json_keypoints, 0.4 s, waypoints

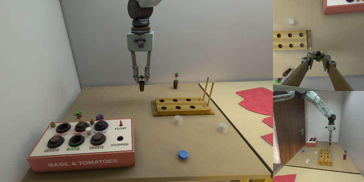R 583 -858 146, 0 -1 -100, 98 -18 0, 34. Base. Camera 606 -108 487, 1 -88 -48, -100 1 -4
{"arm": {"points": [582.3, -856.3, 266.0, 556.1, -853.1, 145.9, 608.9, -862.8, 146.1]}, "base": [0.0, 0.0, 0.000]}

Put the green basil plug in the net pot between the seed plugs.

{"arm": {"points": [651.0, -736.0, 309.0, 625.5, -731.0, 189.1, 675.8, -740.2, 188.9]}, "base": [0.1, 0.0, 0.000]}
